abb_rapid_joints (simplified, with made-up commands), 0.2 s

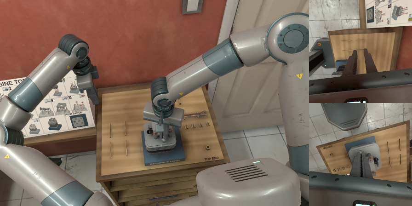R joints 138 -3 -118 111 -46 53 110, 413 98 229, 0 0 -100, 40 92 0, 3. L joints 108 54 -88 99 -77 104 -37, 585 347 285, 0 -1 -100, 99 10 0, 22. Torso joints 633. Base. Camera -5 151 1017, 59 -4 -81, -12 -99 -4
T_ROB_R: MoveAbsJ [137.6,-3.2,-118.2,111.4,-45.8,52.8,109.8], v10, fine, tool0;
T_ROB_R: g_MoveTo 2.6;
T_ROB_L: MoveAbsJ [107.7,53.6,-87.8,99.2,-76.6,104.0,-36.7], v10, fine, tool0;
T_ROB_L: g_MoveTo 21.8;
Set_torso [633.2];
Set_base [0.0,0.0,0.0];

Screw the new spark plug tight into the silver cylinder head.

T_ROB_R: MoveAbsJ [141.8,-5.8,-122.3,111.2,-39.7,49.2,127.4], v100, fine, tool0;
T_ROB_R: g_MoveTo 0.0;
Set_base [0.0,-0.1,0.0];
